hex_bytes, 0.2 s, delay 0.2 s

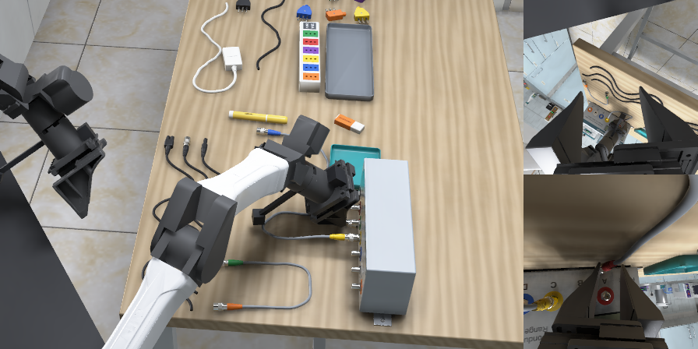R 173 1195 1073, 74 66 15, -6 -15 99, 27. L -284 1114 1016, 57 73 -37, -13 53 84, 75. Camera 1210, 2 71 70, 100 -2 0

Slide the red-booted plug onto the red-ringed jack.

800801800800800800FEA800800800800800800000
